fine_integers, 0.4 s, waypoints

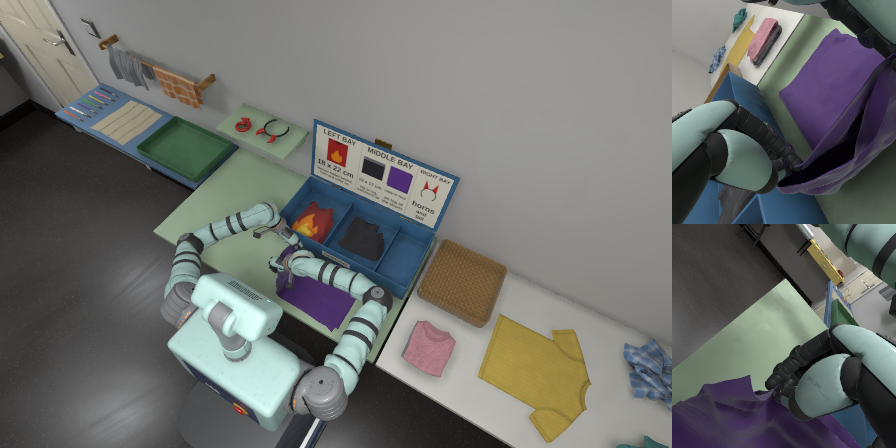R 367 173 132, 0 15 -99, 0 99 15, 0, tips 9 41 101, 18 43 103, 4 50 105. L 484 176 134, 12 -3 -99, 0 100 -3, 0, tips 8 -44 100, 17 -40 103, 3 -51 106. Base. Camera -60 -332 1385, 48 28 -83, 51 -86 1
36704,17328,13230,-34,31313,2348,0,916,4115,10065,1820,4328,10346,408,5011,10529,48421,17607,13443,-42,30166,-438,0,831,-4394,9991,1690,-3966,10284,326,-5053,10610,0,0,0

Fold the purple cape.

36680,12608,14749,-83,31283,3089,0,1620,6030,8930,1629,2894,9572,429,3857,9978,48577,12823,14981,1,29909,188,0,1576,-6164,8973,1668,-2730,9592,421,-3817,10017,-5,-5,0
